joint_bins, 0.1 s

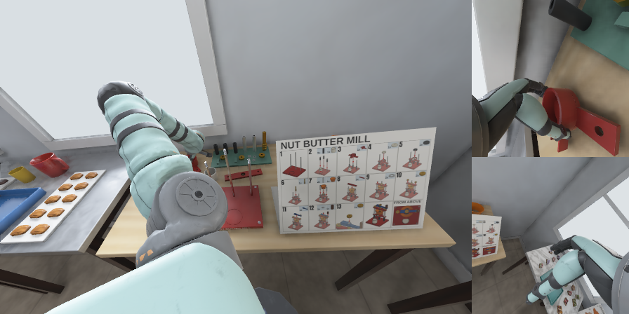R joints 156 53 -97 70 -104 114 -170, 457 -99 1419, 0 0 -100, 100 0 0, 81, tips 13 -10 103, 18 89 104, 3 90 105. L joints 68 123 -123 101 62 -54 104, 111 742 874, -45 13 -88, -28 -96 1, 68, tips 12 1 104, 20 -80 105, 6 -79 105. Torso joints 241. Base. Head 63 37. Camera 98 80 1376, 28 71 -65, 88 -46 -11

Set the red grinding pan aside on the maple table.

128 128 128 128 128 128 128 255 128 128 128 128 128 128 128 128 128 128 127 127 127 127 128 131 168 128 128 128 128 128 128 128 128 128 128 128 128 128 128 128
